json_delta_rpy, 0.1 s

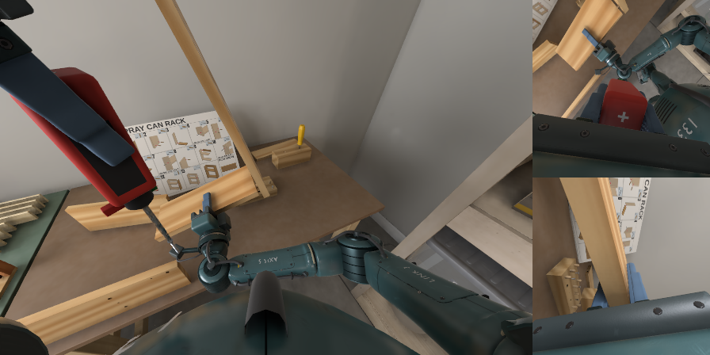R 453 164 174, 96 29 0, -9 31 95, 18. L 248 141 493, 20 -17 -96, -64 -77 0, 42. Base. Head 0 42. Camera 114 0 568, 74 0 -67, 0 -100 0

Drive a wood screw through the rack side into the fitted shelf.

{"right": {"position": {"x": 0.1, "y": -0.3, "z": -0.4}, "rotation": {"roll": -5.7, "pitch": -1.7, "yaw": 0.1}, "grip": 0.00}, "left": {"grip": 0.29}}
